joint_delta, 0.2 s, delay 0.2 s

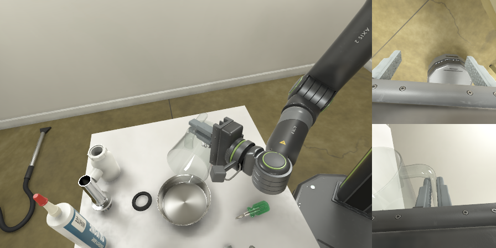R joints 11 19 86 -68 -102 6, 431 -551 222, -17 -98 -7, -23 -3 97, 9. L joints 44 8 54 10 -96 5, 642 234 108, 0 0 -100, 0 -100 0, 110. Torso joints 840. Camera 734 -317 640, -52 -45 -73, -57 81 -9

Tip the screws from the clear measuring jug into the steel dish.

R554480398449516430491 L499500502500499500500
